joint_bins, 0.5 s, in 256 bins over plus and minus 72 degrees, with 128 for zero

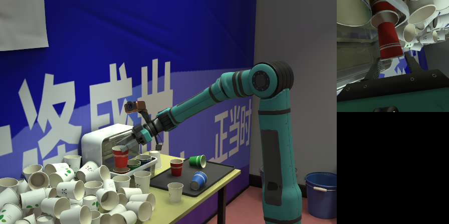R joints 22 3 117 77 57 -110, 743 -74 901, 65 62 -44, -69 73 0, 63. Camera -174 1451 1462, 41 -88 -23, -91 -42 0

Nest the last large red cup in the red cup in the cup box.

128 133 135 136 126 114 144
